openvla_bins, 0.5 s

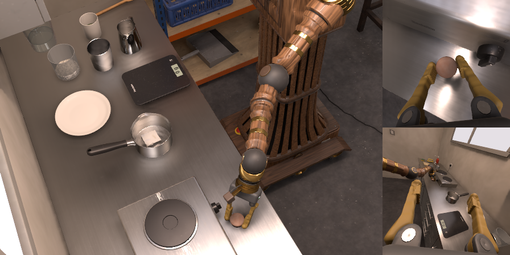R 19 -530 1663, 1 86 -51, -100 0 0, 100. L 139 275 1529, -19 86 47, -87 -37 33, 41. Camera 1444, -7 -56 -82

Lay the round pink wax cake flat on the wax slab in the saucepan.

128 128 128 128 128 128 255 113 81 80 128 134 137 94
